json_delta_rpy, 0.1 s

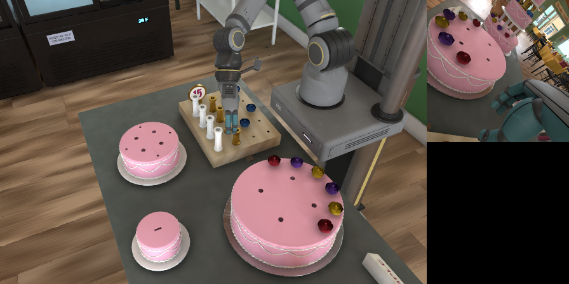R 395 54 915, 0 0 -100, 48 88 0, 34, tips 13 16 104, 20 62 106, 6 63 105. Base. Camera 733 697 1571, -29 -65 -70, -91 42 -2

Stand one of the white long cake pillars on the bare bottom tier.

{"arm": {"position": {"x": 4.7, "y": -8.4, "z": -5.2}, "rotation": {"roll": -0.4, "pitch": 0.3, "yaw": -1.2}}}
